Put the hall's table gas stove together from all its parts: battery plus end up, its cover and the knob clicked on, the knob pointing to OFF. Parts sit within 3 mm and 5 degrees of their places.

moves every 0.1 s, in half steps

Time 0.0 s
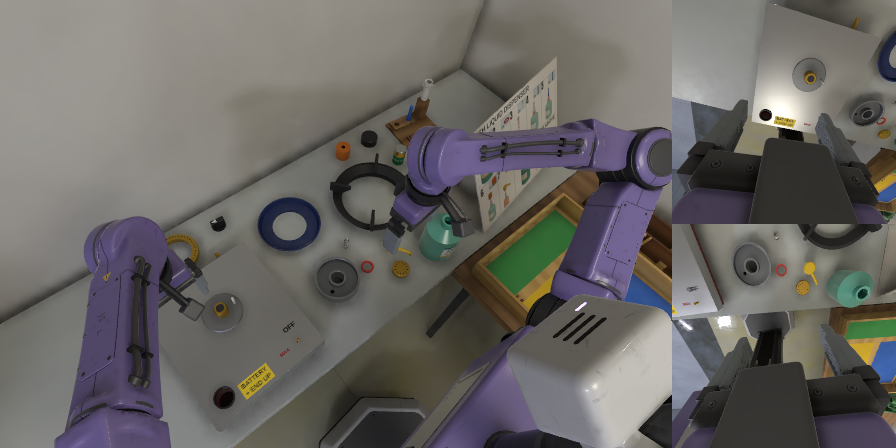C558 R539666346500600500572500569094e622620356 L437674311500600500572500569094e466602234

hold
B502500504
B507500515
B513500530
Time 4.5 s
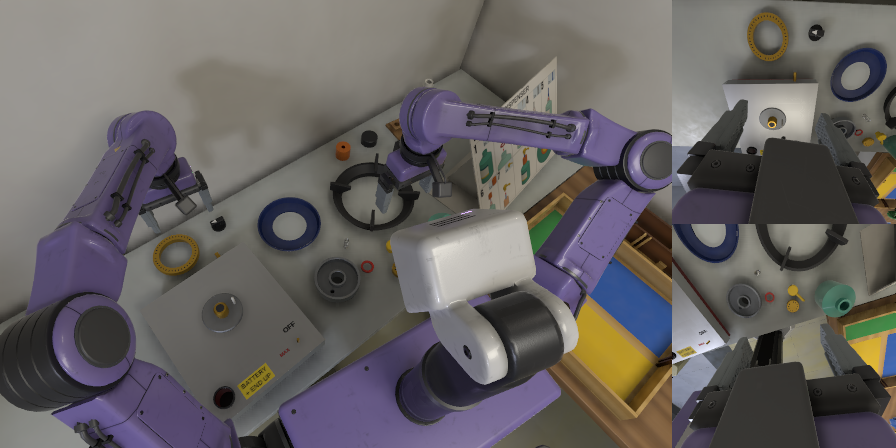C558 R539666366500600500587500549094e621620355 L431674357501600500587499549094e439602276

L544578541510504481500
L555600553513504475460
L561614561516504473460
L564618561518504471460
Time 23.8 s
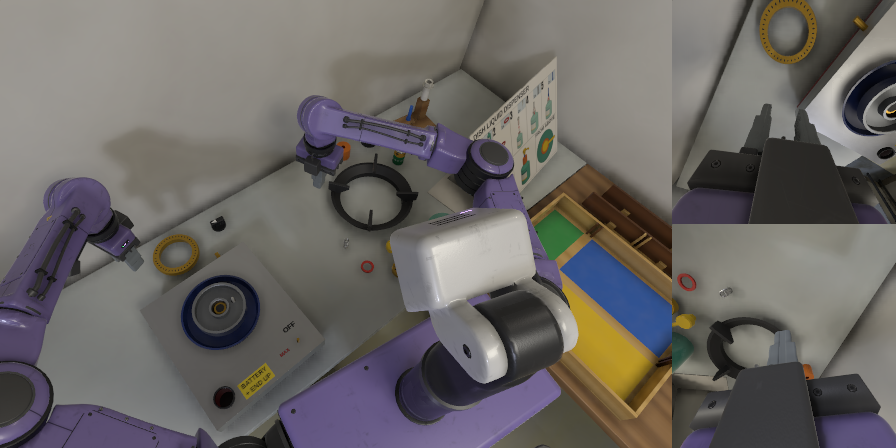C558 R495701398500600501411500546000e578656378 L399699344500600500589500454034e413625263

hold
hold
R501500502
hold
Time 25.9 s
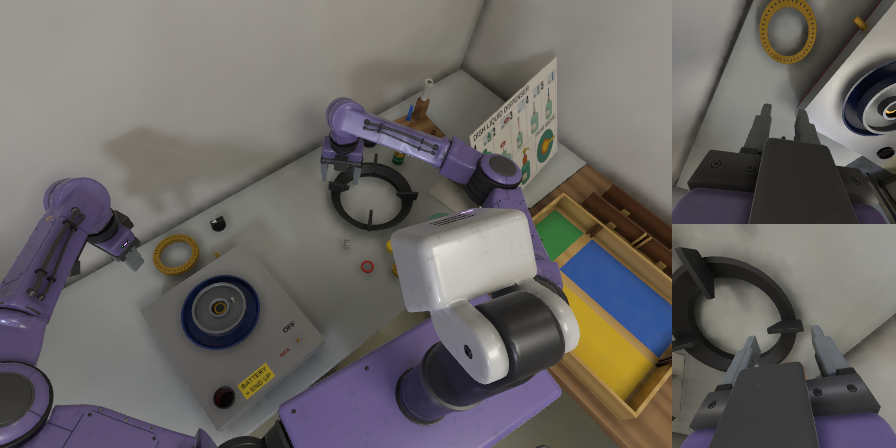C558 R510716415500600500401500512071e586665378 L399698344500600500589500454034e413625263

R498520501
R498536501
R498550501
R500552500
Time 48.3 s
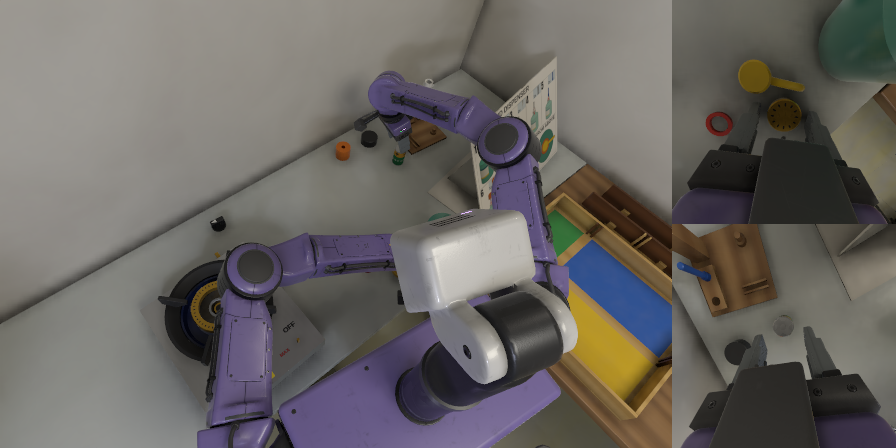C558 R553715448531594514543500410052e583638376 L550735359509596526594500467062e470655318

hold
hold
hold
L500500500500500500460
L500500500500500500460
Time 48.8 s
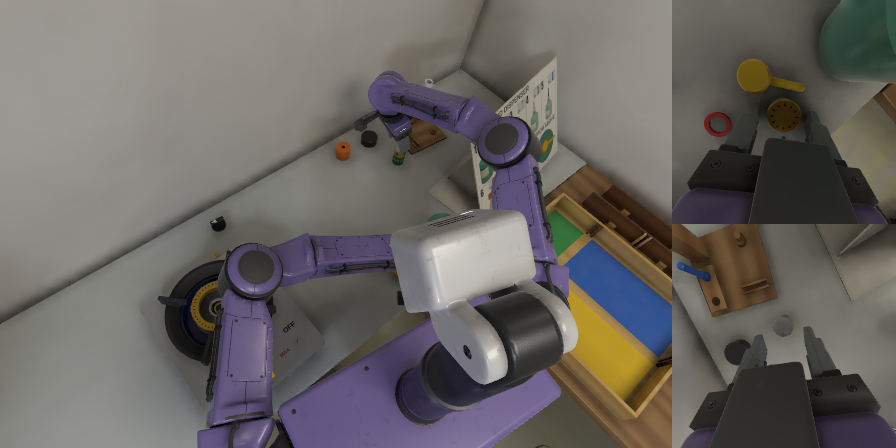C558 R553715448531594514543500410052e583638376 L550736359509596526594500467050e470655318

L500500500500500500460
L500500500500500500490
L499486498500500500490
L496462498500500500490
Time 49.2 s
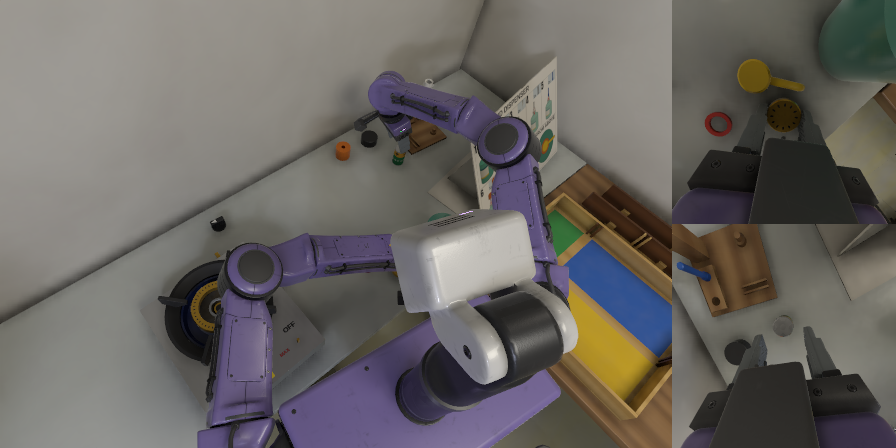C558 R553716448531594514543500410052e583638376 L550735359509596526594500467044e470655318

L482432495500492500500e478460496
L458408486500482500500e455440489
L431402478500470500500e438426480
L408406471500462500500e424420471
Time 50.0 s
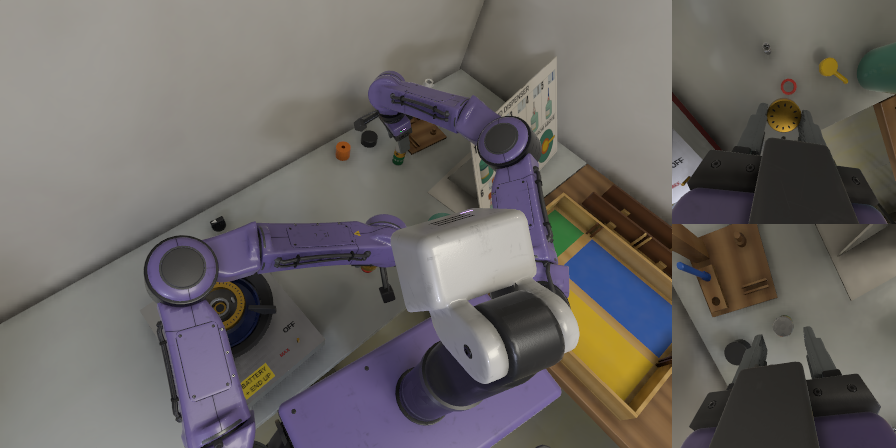C558 R553716448531594514543499410052e583637376 L524708351499596528600499504044e450633309

L388452463498452501500e430442439
L388456463498450501500e432446435
L386462461498450501500e435452429
L386466461498450501500e438458426
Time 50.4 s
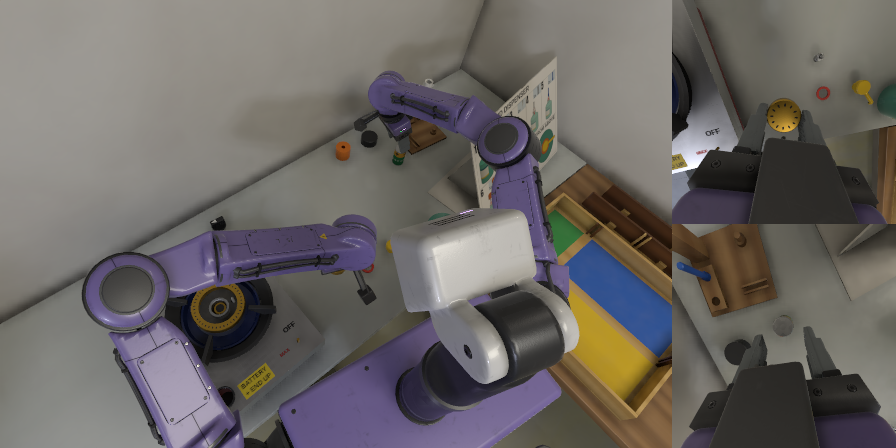C558 R553716448531594514543499410052e583637376 L505701345492596526595500532044e438624298

L388468460500452500500e440464422
L389470461500452500500e443468420
L389474461500452500500e446474417
L388476460498450501500e450482416
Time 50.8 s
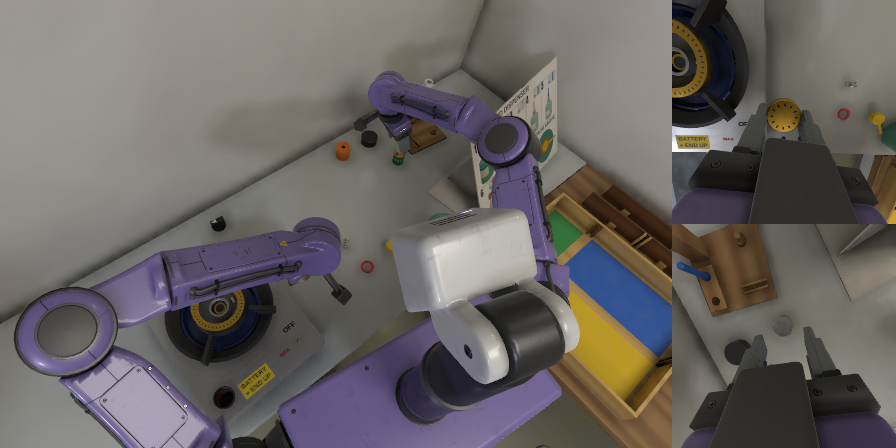C558 R553715448531594514543499410052e583637376 L487696339485596523583499556044e428619285

L388480460498450501500e453488416
L388484460498450501500e458494415
L388488460498452501500e460498415
L389492461498452501500e462506417
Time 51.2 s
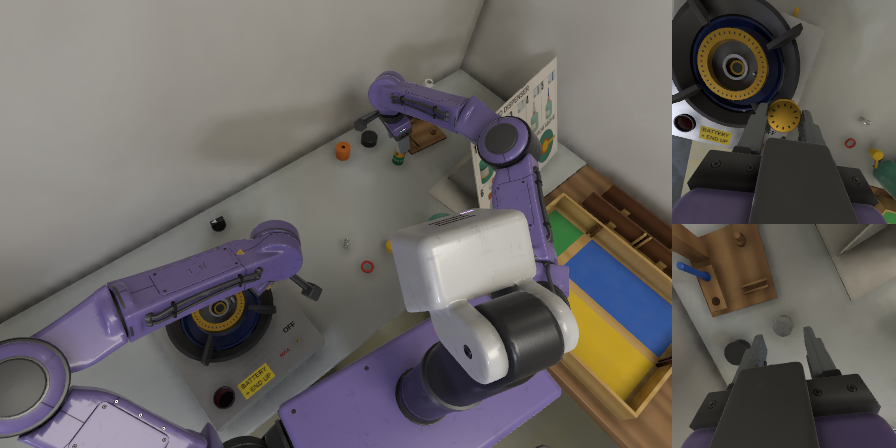C558 R553715448531594514543499410052e583638376 L468694332479596518564499577044e420618270

L391500460498452501500e464512420
L391510460498450501500e465520424
L402524464498456501500
L421538471498466501500
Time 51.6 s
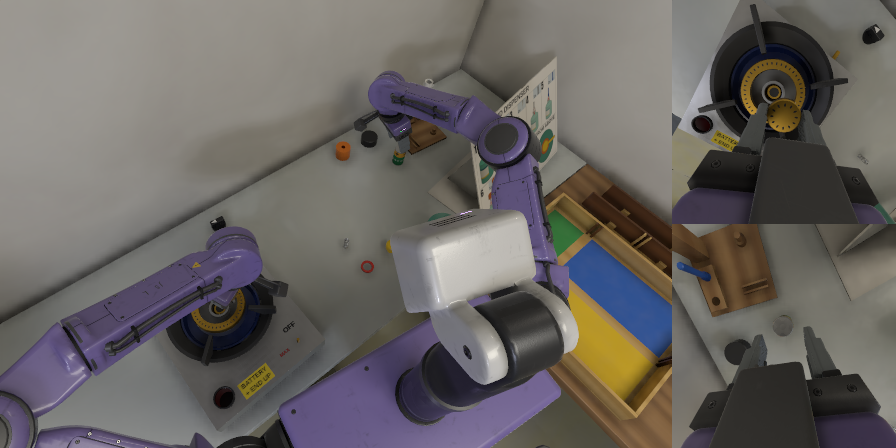C558 R553715448531594514543500410052e583638376 L450696326475596511541500591044e414621257

L449538481500478500500
L474526491500488500500
hold
hold
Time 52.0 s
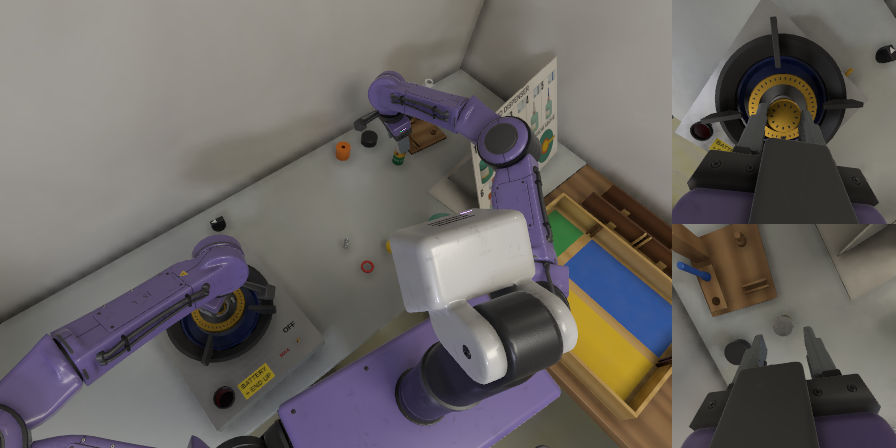C558 R553715448531594514543500410052e583638376 L446700324475596509534500594044e412623254

hold
hold
L502518499
L502536499
L502546499e493518517
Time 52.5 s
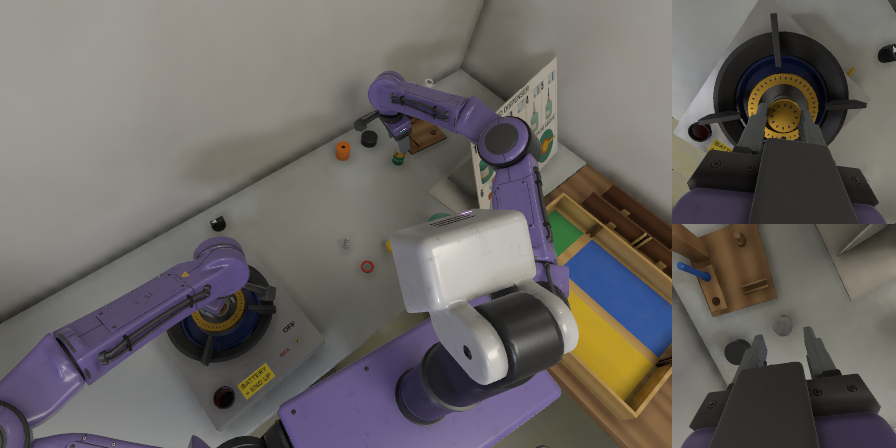C558 R553715448531594515543500410052e583638376 L446702324475596509534500594044e411624255

L502544499e493520517
L502538499e493518514
L502530499
L500518500
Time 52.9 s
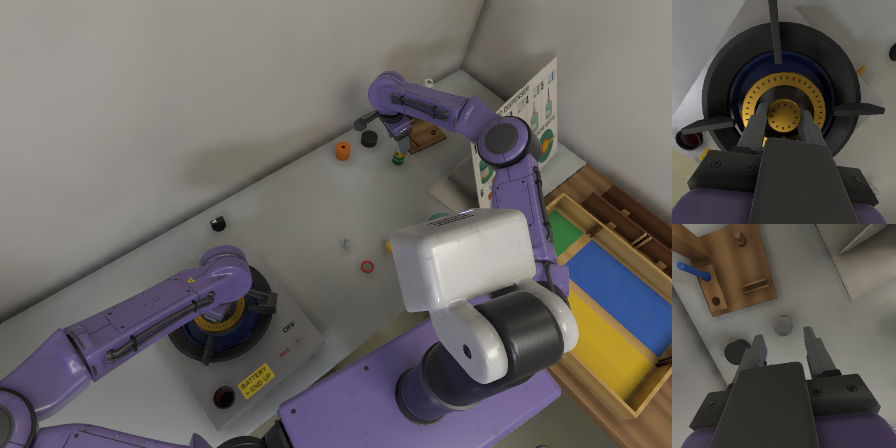C558 R553715448531594514543500410052e583637376 L446709324475596509534500594044e410627258

hold
hold
hold
L500504500500500500510
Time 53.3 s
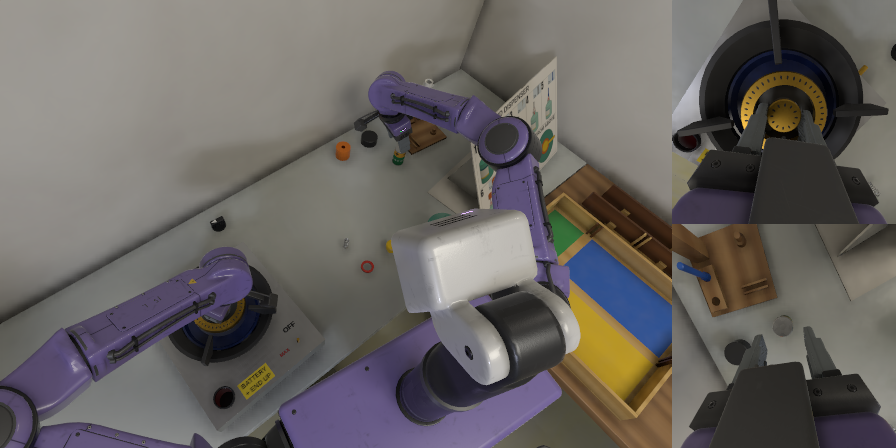C558 R553715448531594515543500410052e583637376 L446710324475596509534500594044e410627258

L500504500500500500505
hold
hold
R500502500 L502496499
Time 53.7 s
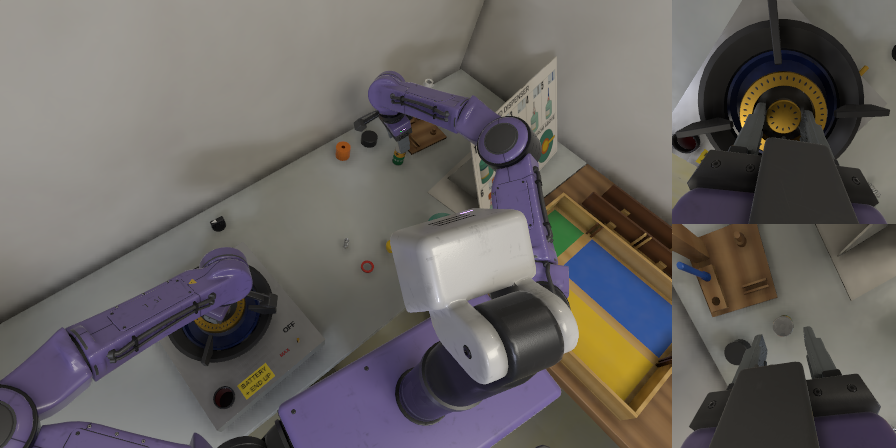C558 R552716448531594514543499410052e583637376 L446711324475596509534500594049e410627258

R503510503 L502478499
R507522505 L500454500
R511536506 L491426511499498496500e505480475
R512544508 L479406524496496490500e505482472
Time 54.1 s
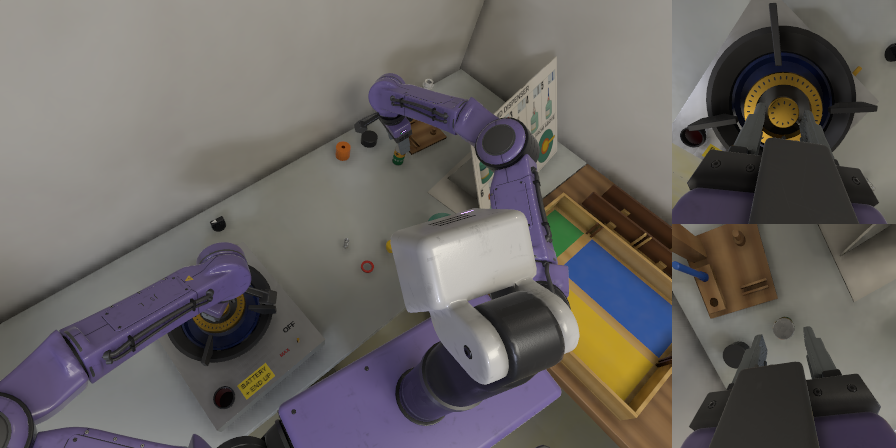C558 R553718449531594514543499410052e582639376 L446704325475596509534500594049e411625256

R512540508 L460402540494494484500e503488479
R510532505 L448408553493494477500
R505520503 L439420564492492473500
R504510502501500502460 L436434567491492471486
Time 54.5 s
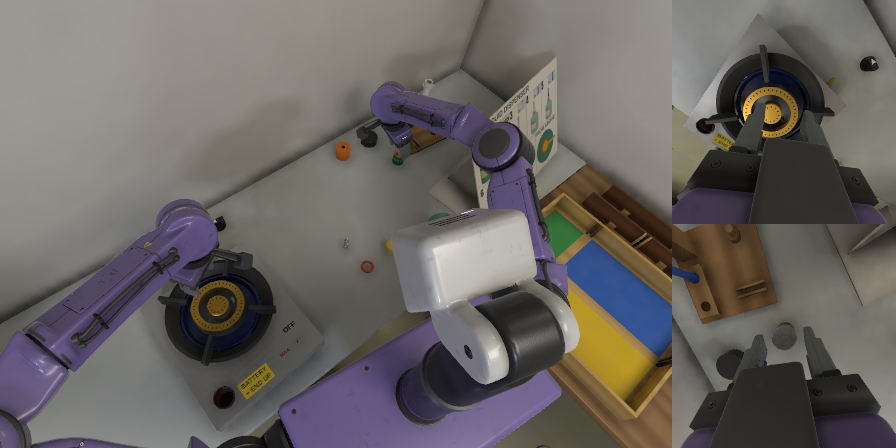C558 R555724450531594514543499410052e582642377 L438689333486599505530500595049e412623254

R501504502501500502460 L444458560493494474500
R500502500500500500460 L454478548494494478500e501510531
L471494531
hold
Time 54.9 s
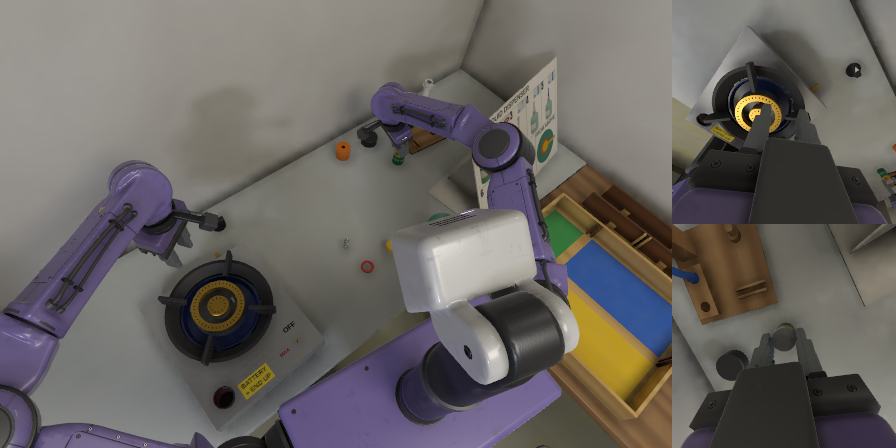C558 R555725450531594515543500410032e582642377 L430683341500600500527500596035e412624259

hold
hold
hold
R499476496
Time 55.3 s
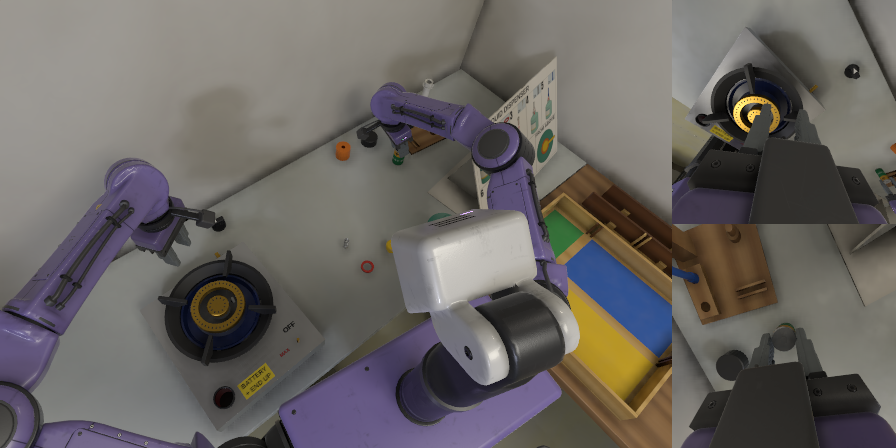C558 R555725450531594515543500410032e582642377 L429683342500600500526500596035e412624260

R494452490500494500500
R481424469500480500500e537444484
R464412441500464500500e551430477 L500498497
R449412417500452500500e557428471
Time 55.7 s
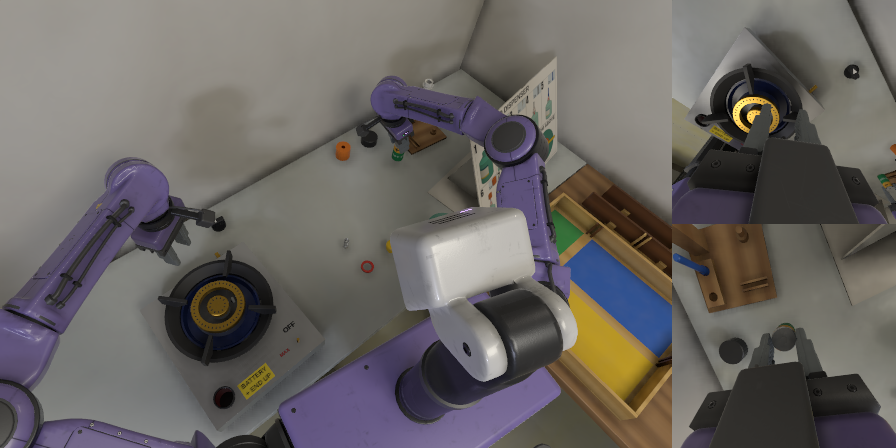C558 R552715446529594518552500414032e587635375 L429683342500600500526500596035e412624260

R440422404500444500500e555434468
R433434396500438500500e550446469
R429444392499434498500e544456472
R428450390499434498500e536464474
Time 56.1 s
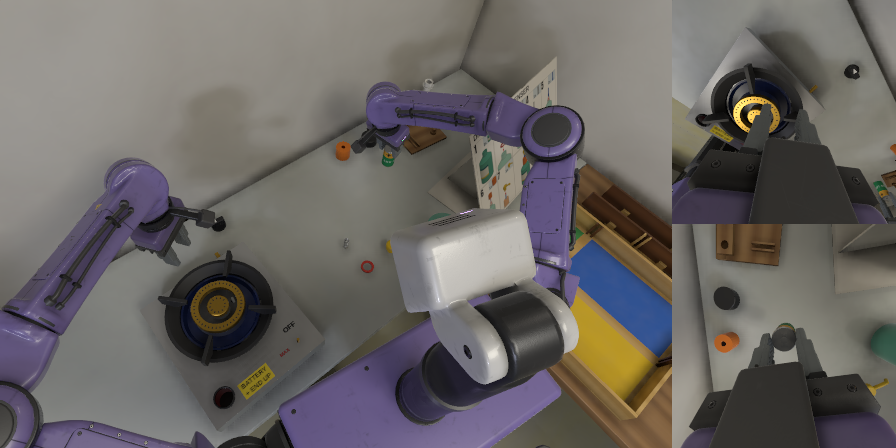C558 R542703429522594527578500437032e596625370 L429683342500600500526500596035e412624260

R428452387499432498500e530470476
R427456386500432500500e524476479
R426458384498432501500e517480483
R424464383498432501500e509482486
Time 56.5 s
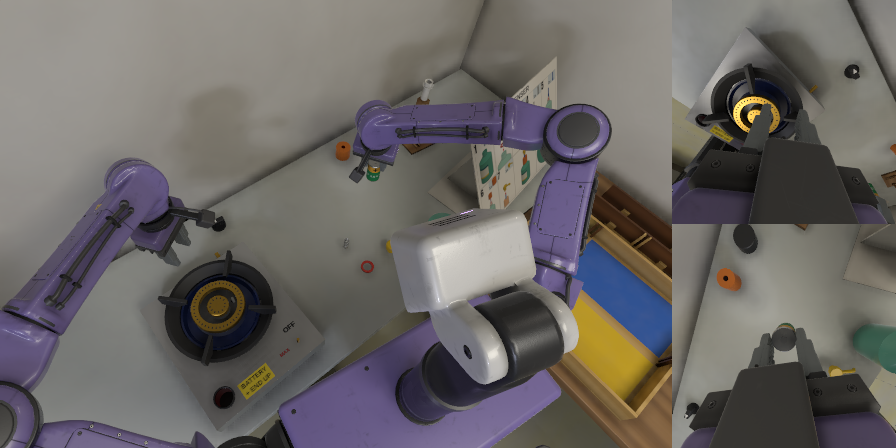C558 R529696410510594533596500472032e600620366 L429683342500600500526500596035e412624260

R426466382497430500500e502484490
R424468380500430500500e495486494
R424470380500430500500e488488495
R423472379500430500500e479488497
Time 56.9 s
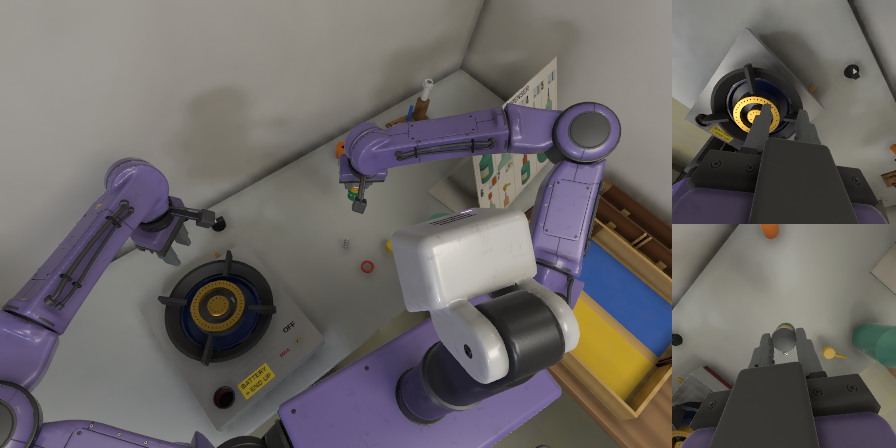C558 R517690391496594535599500512032e600617364 L429683342500600500526500596035e412624260

R425474377499430498500e472488498
R423476376499428498500e464490502
R423478376500428500500e457492503
R422480374498428501500e450494504
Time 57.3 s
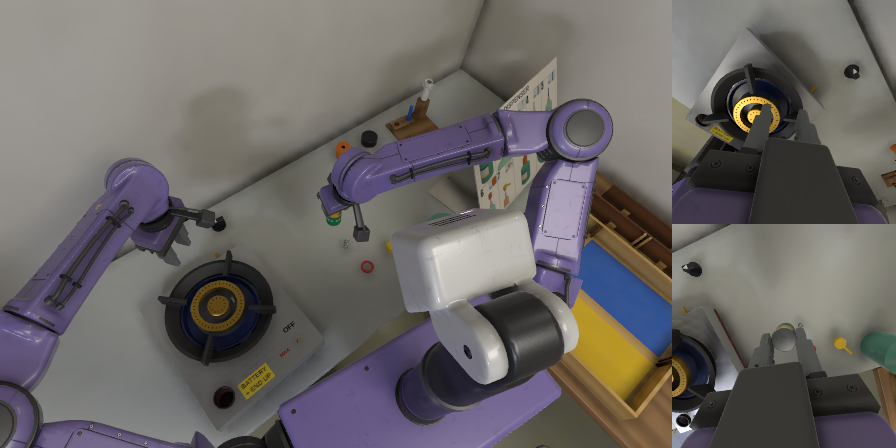C558 R504686370483594530586499550032e594615364 L429683342500600500526500596035e412624260

R425480374498428501500e444494503
R425484372497428500500e437498504
R425486372498428501500e429502504
R425488372498428501500e422506502
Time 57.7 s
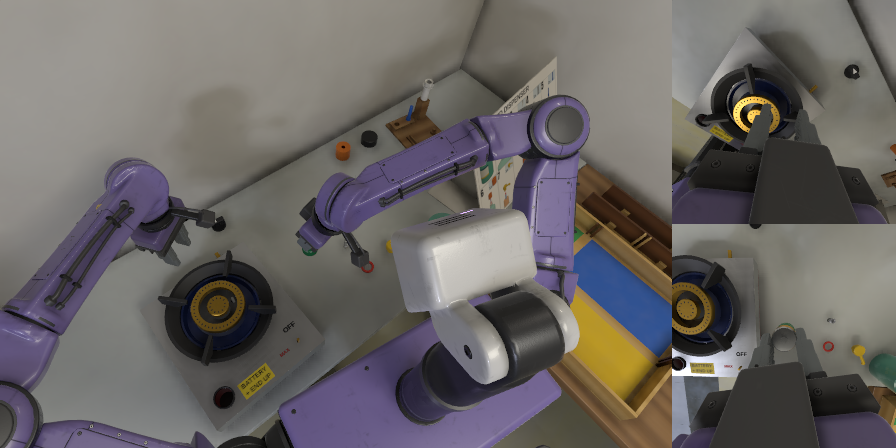C558 R491683349473594521559499581032e584614365 L429683342500600500526500596035e412624260

R425490372498428501500e416510501
R426492370498428501500e408516498
R426496370498428501500e403522495
R426498370498428501500e399528490
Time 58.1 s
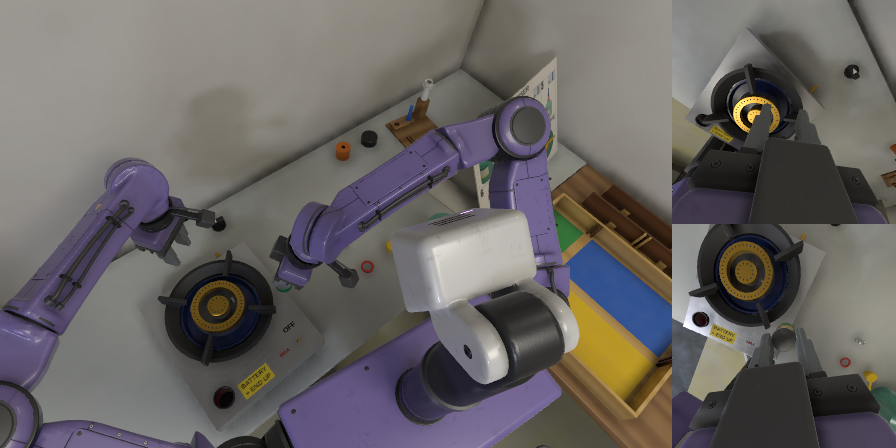C558 R479682328467594508521499598032e569616364 L429683342500600500526500596035e412624260

R426502370498428501500e393534484
R428508369498428501500e391540479
R429514371498428501500e390546471
R432522371498430501500e389554464
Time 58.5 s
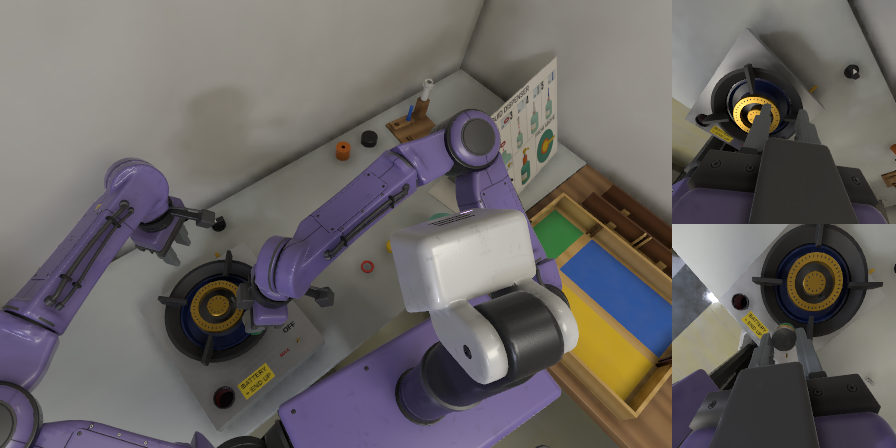C558 R467683307467594494480499598032e551622361 L429683342500600500526500596035e412624260

R433530375498432501500e391562457
R439548381498436501500e397570452
R445564394498442501500e407576451
R460572421498456501500
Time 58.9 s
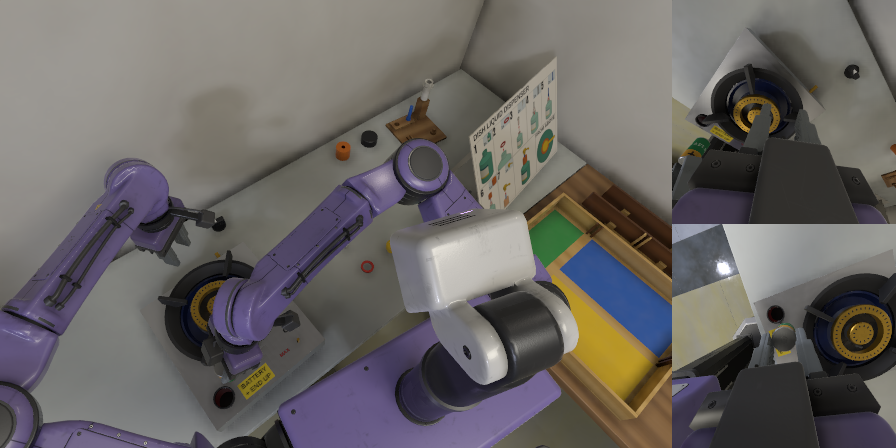C558 R456691287472594482445499584032e534633354 L429683342500600500526500596035e412624260

R474568449498472501500
R489548475
hold
R500508497
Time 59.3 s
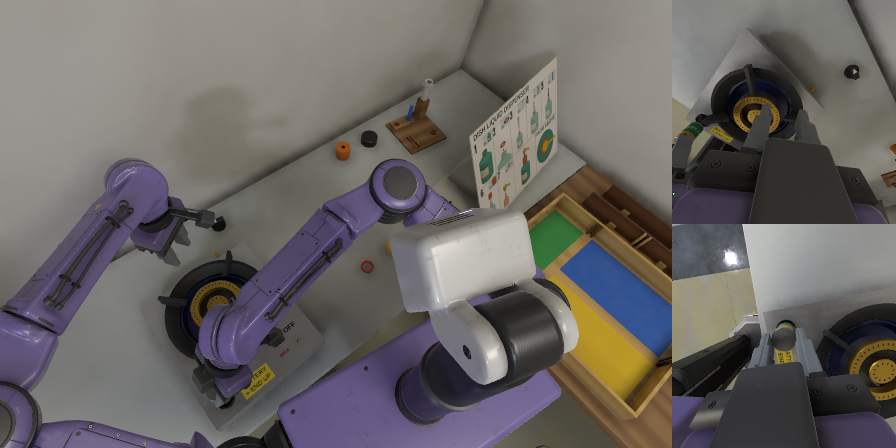C558 R453700281474594478435499576032e528639350 L429683342500600500526500596035e412624260

hold
R499500498
hold
R500508500
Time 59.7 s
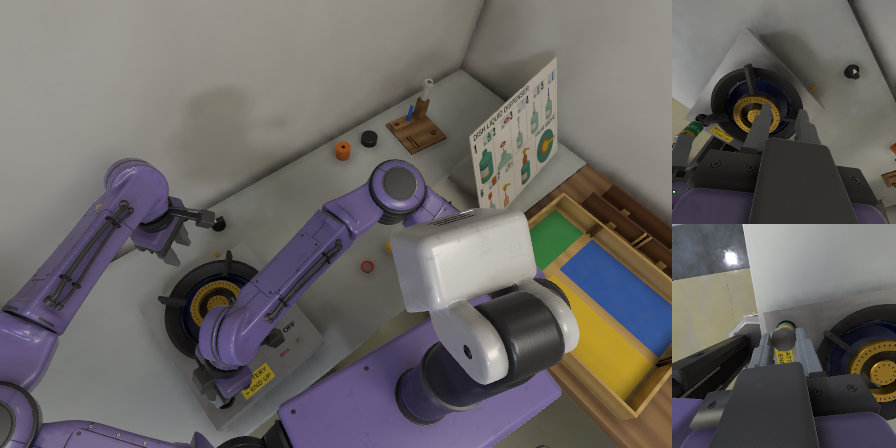C558 R453700281474594478435499576032e528639350 L429683342500600500526500596035e412624260

R501526502
R501548502e495528504
R501564502
R500566500
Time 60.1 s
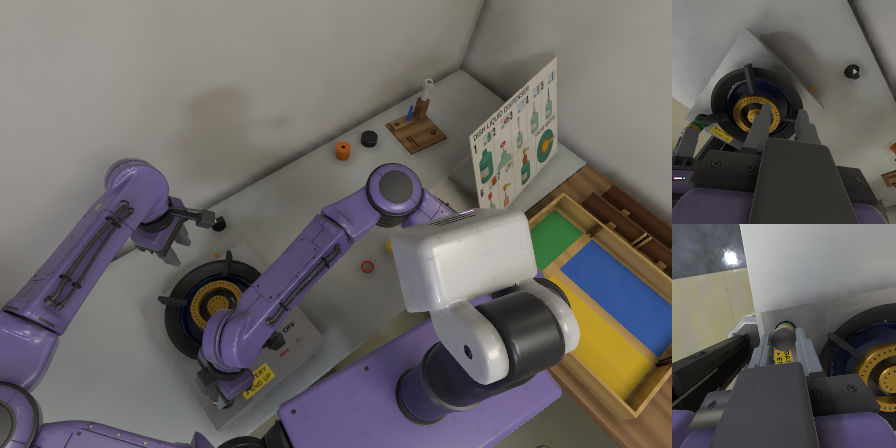C558 R453707281474594478435500576032e527643351 L429683342500600500526500596035e412624260

R500558500
R500548500
R502538499
R502526499
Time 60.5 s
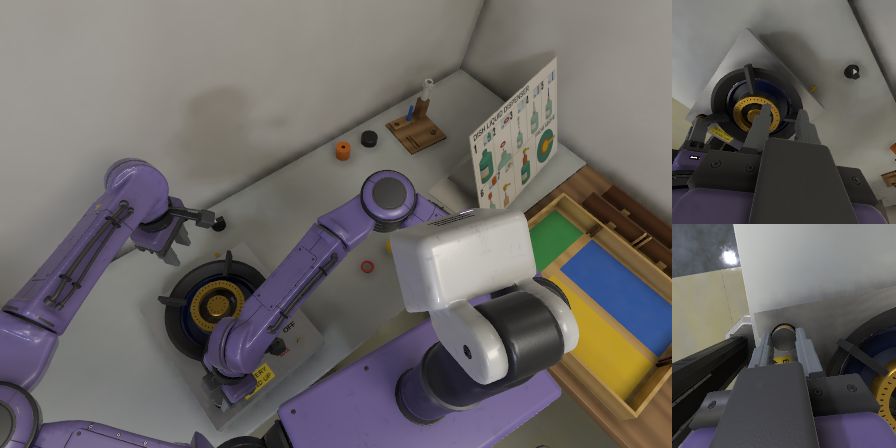C558 R453716281474594478435500576032e526647350 L429683342500600500526500596035e412624260

hold
hold
hold
R500504500499498498513
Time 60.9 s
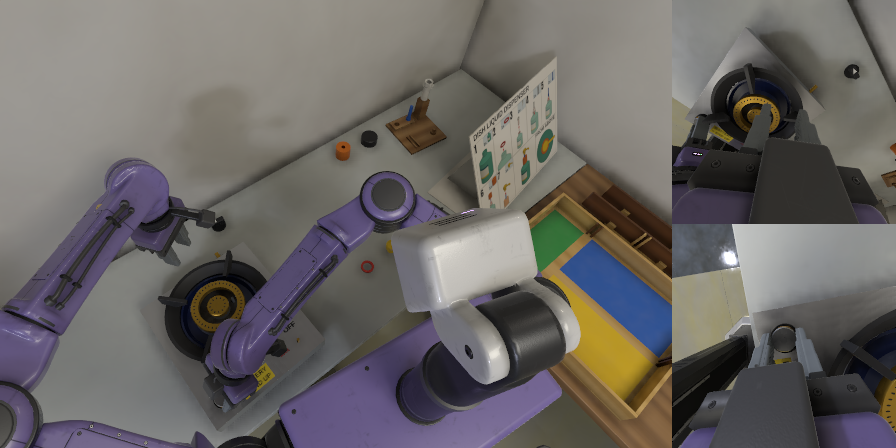C558 R453718281473594478435499576032e526647350 L429683342500600500526500596035e412624260

hold
R500502500500500500500
hold
R501484502e501498502
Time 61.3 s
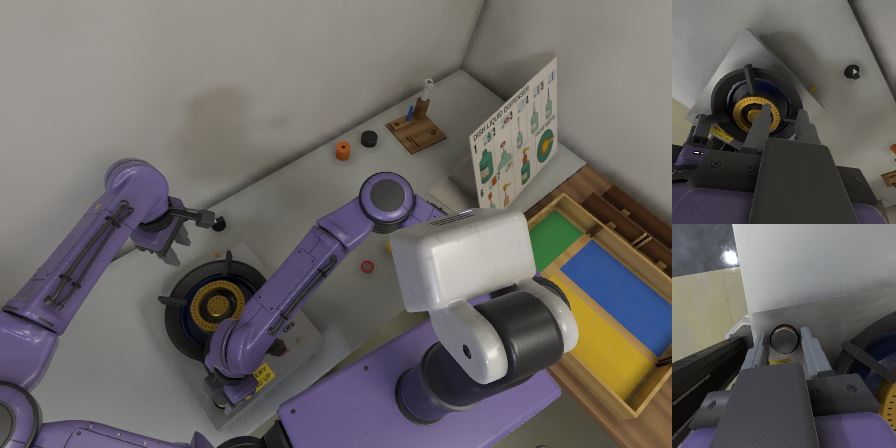C558 R453718281474594478435500576045e526647350 L429683342500600500526500596035e412624260

R500460500e505486503
R504428507500502500500e512470508
R509400519500506500500e522452513
R520392544500516500500e541442528
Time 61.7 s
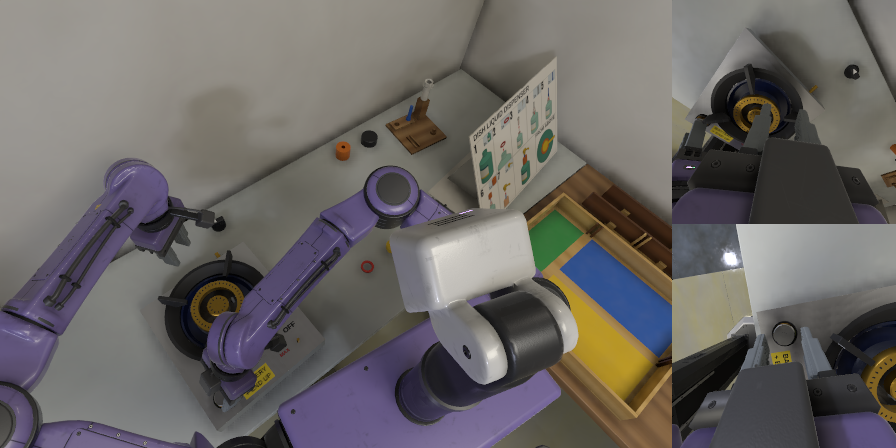C558 R453708282473594478436500577045e528643352 L429683342500600500526500596035e412624260

R530404574498528501500
R543428603498538501500
R550450621498544501500e596454562
R554470628498548501522e602464559
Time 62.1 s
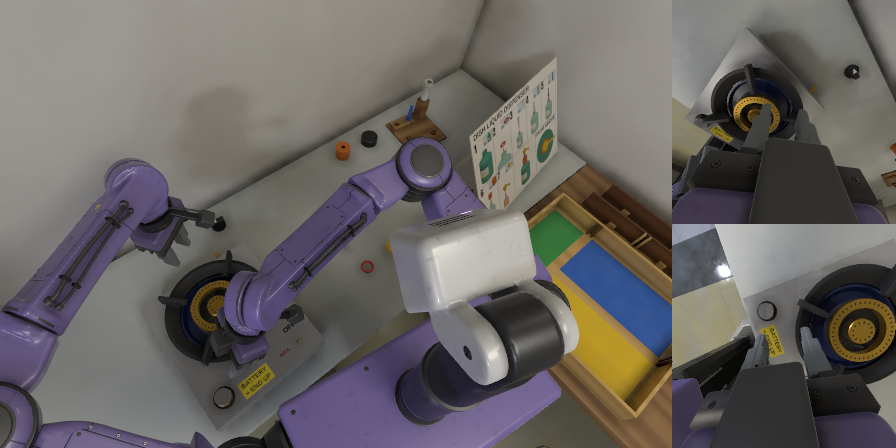C558 R459694297469593483452500588045e540633360 L429683342500600500526500596035e412624260

R554484631498548501500e606474554
R555492633498548501500e606480548
R555498633500548503500e605488541
R555502633500550503500e604492534
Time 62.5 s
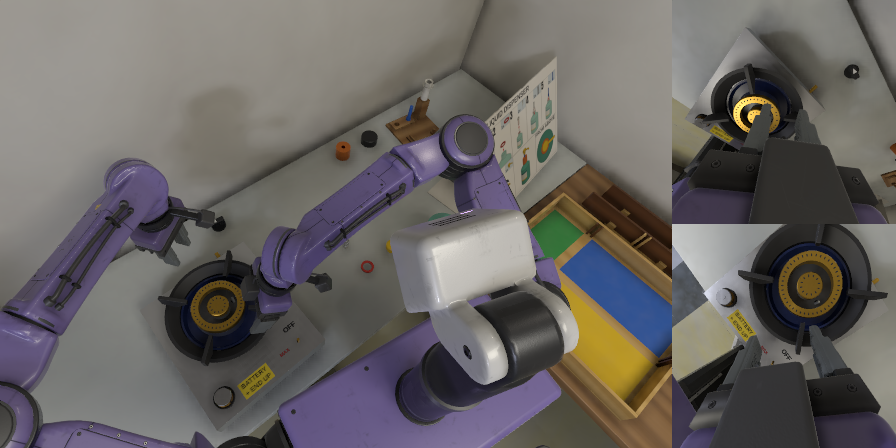C558 R468692319464593492478500597067e558630369 L429683342500600500526500596035e412624260

R556508634501550502500e600496527
R556510634500550500500e598500521
R558514633500550500500e594504516
R558516633501550502500e590508512
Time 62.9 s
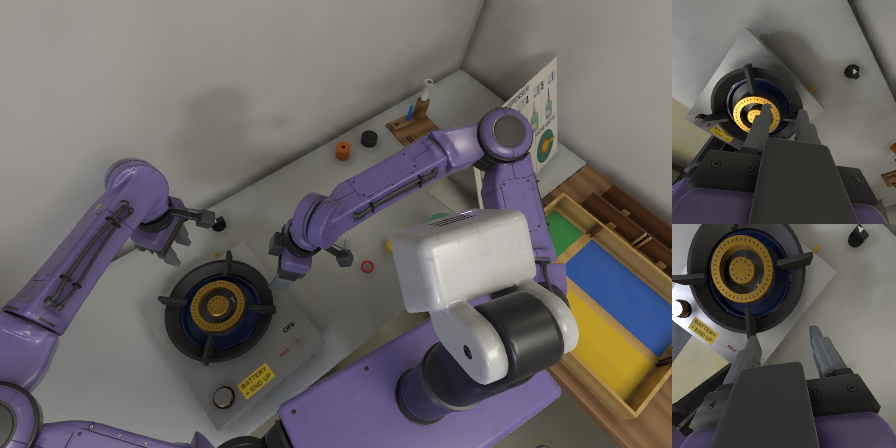C558 R478693341461592502506500600067e575630373 L429683342500600500526500596035e412624260

R556516634501548502500e584512508
R558518633501548502500e579514505
R558520633501548502500e574516502
R558522633503550503500e565516499
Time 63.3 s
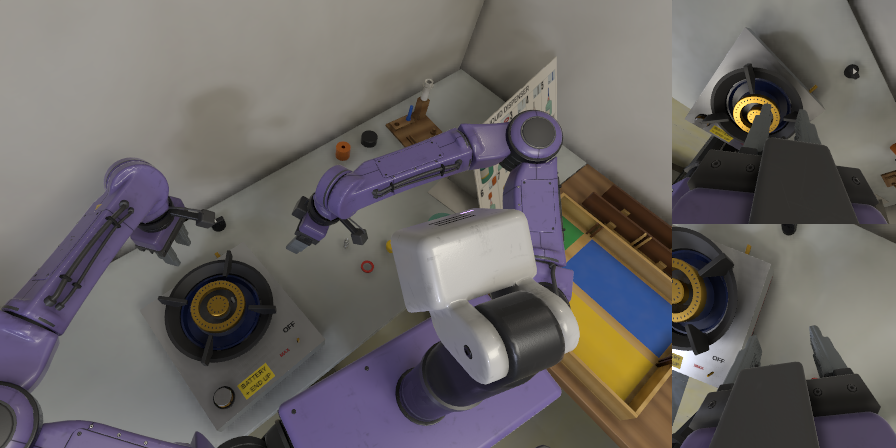C558 R487696363462592513534500594067e589632374 L429683342500600500526500596035e412624260

R559524632503550503500e558518497
R559524632501550502500e553516496
R559526632501548502500e543520497
R559526632501548502500e536520498
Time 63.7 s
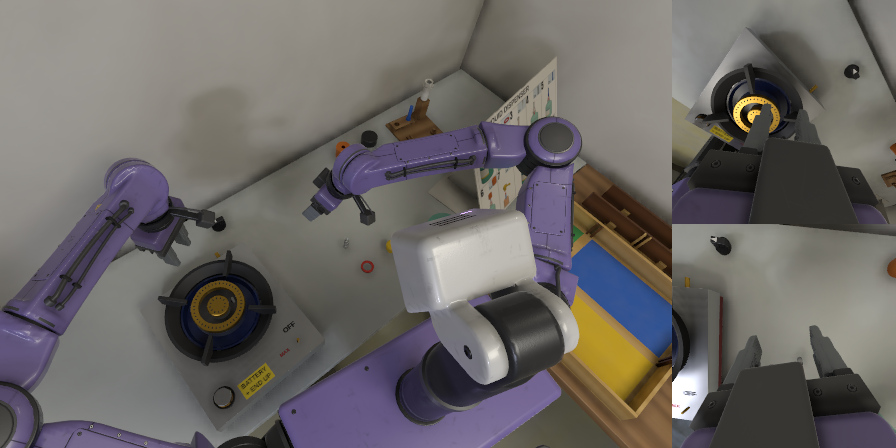C558 R497700386466591524559500580067e599636373 L429683342500600500526500596035e412624260

R559528632504548502500e528520499
R559530632504548502500e521520500
R561532630504548502500e514518501
R559532629503548500500e503516503
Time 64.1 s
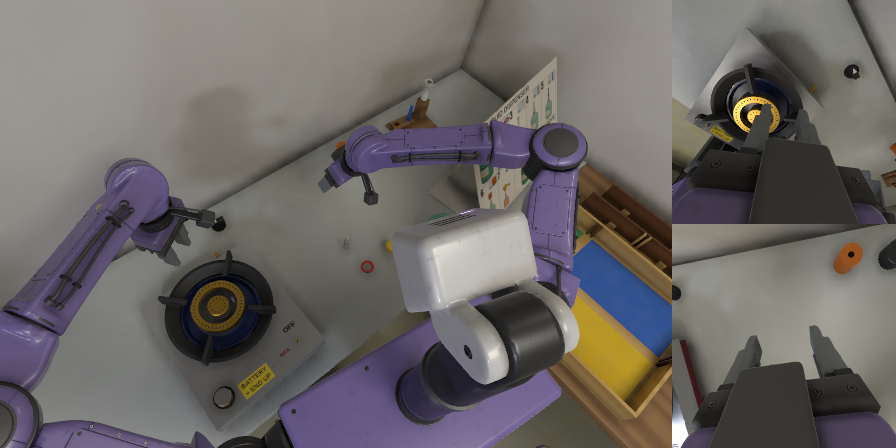C558 R508705408474590534579500561067e603639373 L429683342500600500526500596035e412624260

R559532629503550500500e497518505
R559536629503550500500
R559536629504548502500
R561540627504548502500
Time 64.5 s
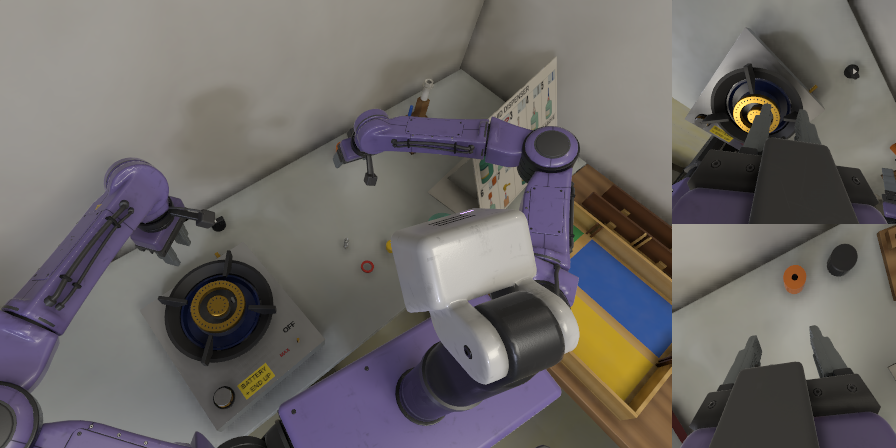C558 R518711430484590541593500536067e601642375 L429683342500600500526500596035e412624260

R560540626504548502500
R560544626504548499500e454530514
R557548623504546499500
R551550610503540500500
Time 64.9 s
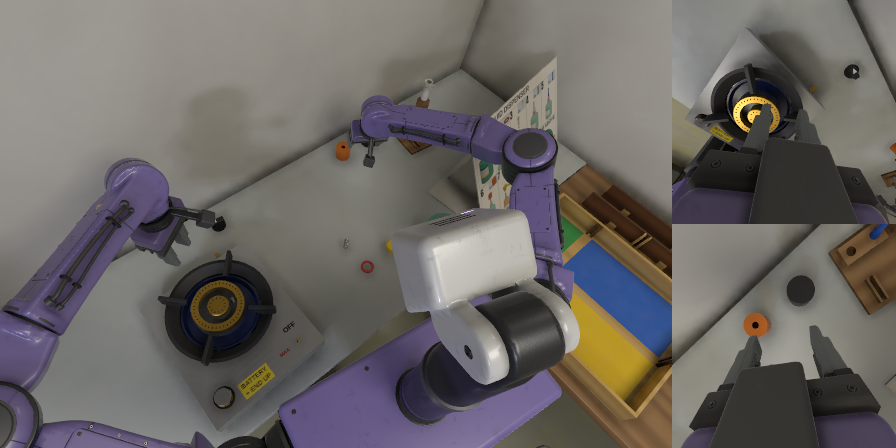C558 R528718451497589545600500508067e594646377 L429683342500600500526500596035e412624260

R541550586503532500500
R527540559503522500500
R512524529503512500500
hold
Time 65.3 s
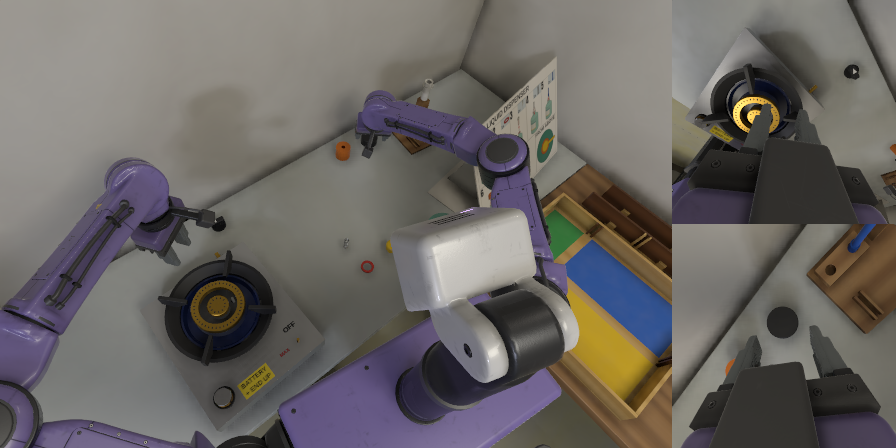C558 R534726463504589546600500493067e586652378 L429683342500600500526500596035e412624260

hold
hold
R498512507
R499524514
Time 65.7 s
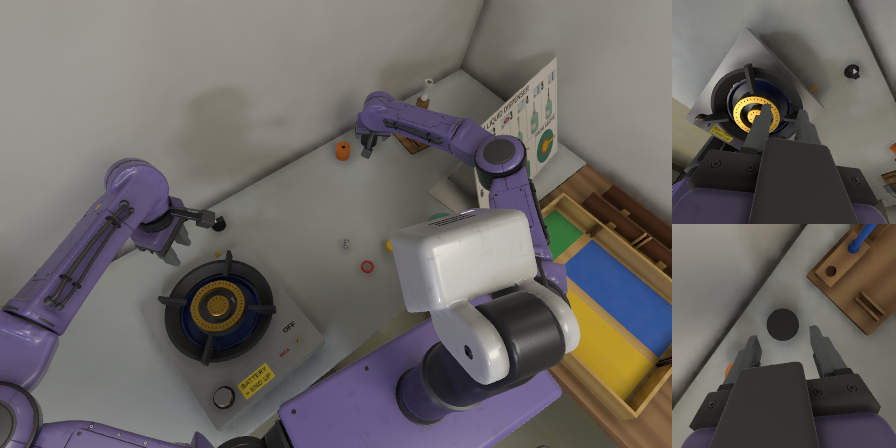C558 R534727464504588547600500492067e585652378 L429683342500600500526500596035e412624260

R500538521
R500546524
R501542523
R500534516
